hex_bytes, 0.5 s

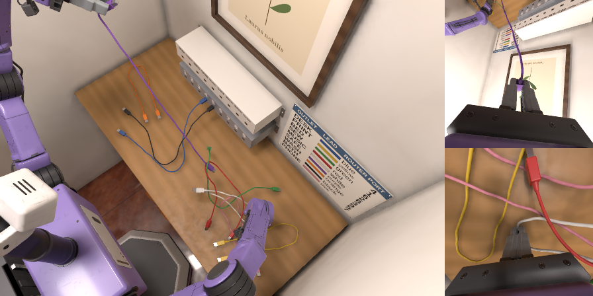R 142 1203 240, 7 99 8, -76 0 65, 4. L -255 520 573, 85 52 -3, 3 0 100, 14. Base. Camera 1220, 1 91 40, 100 -1 0

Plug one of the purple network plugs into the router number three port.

800800800800800800FFF7B28667417487C97A3FFF800800800
